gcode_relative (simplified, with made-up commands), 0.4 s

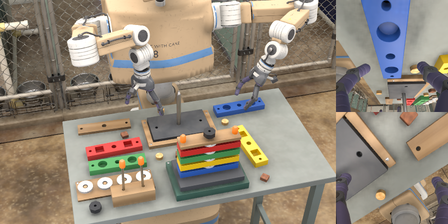R 252 -117 939, 0 0 -100, -64 -76 0, 126, tips 0 -74 146, 0 74 147. L 266 269 916, 2 -50 -86, 100 4 0, 76, tips 0 49 146, 0 -43 147. Base. Camera 1748 -357 2168, -75 17 -64, 22 97 -1

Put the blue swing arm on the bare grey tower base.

T2 G91 G1 X-1.4 Y-2.6 Z-9.5 A-4.7 B-0.3 C0.1 S77.6
